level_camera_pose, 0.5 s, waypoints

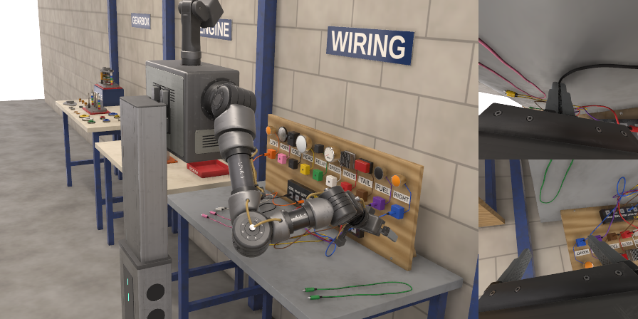R 426 632 1485, 60 57 57, -69 0 73, 110. L 99 843 2110, 28 77 -57, 90 0 44, 3. Base. Camera 865, 1 27 96, 100 -3 0
R606658621560557557431500573110 L525711778528577443590500544003 B500500500

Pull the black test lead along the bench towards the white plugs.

L514711789535577446584500555000
